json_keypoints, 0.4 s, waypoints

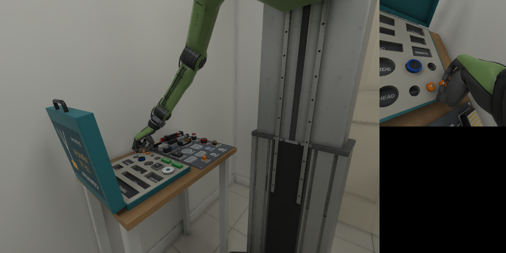R 161 -575 816, 2 -2 -100, 83 -55 3, 4, tips 18 32 106, 19 60 108, 7 43 67, -10 40 59. Base. Camera 487 173 1159, -62 -74 -27, -75 66 -6
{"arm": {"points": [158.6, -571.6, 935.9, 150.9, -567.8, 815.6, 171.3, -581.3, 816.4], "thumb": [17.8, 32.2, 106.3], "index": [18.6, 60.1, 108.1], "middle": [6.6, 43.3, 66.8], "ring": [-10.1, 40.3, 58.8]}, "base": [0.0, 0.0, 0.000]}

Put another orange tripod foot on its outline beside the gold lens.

{"arm": {"points": [159.0, -572.3, 941.7, 152.7, -569.2, 821.5, 169.4, -580.1, 822.0], "thumb": [18.1, 40.6, 102.6], "index": [19.9, 50.2, 103.3], "middle": [6.6, 44.3, 63.2], "ring": [-10.1, 41.3, 56.8]}}
